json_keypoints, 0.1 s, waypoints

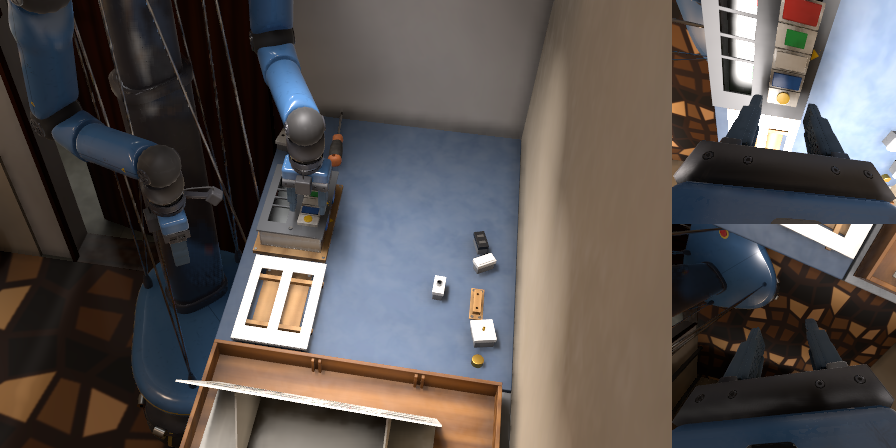R 284 -161 989, 0 0 -100, 97 -25 0, 53. L 300 134 942, 0 0 -100, 70 71 0, 53. Base. Camera 1291 -490 2214, -54 38 -75, 58 82 0
{"right": {"points": [284.0, -160.5, 1109.4, 248.8, -151.4, 989.4, 319.2, -169.7, 989.4]}, "left": {"points": [300.4, 133.7, 1062.3, 325.9, 159.8, 942.3, 274.9, 107.9, 942.2]}, "base": [0.0, 0.0, 0.000]}

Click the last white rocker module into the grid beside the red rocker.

{"right": {"points": [284.4, -161.4, 1109.2, 248.9, -151.2, 989.4, 319.1, -170.5, 989.1]}, "left": {"points": [300.7, 133.3, 1061.3, 325.9, 159.6, 941.3, 275.0, 107.5, 941.3]}, "base": [0.0, -2.8, 0.034]}
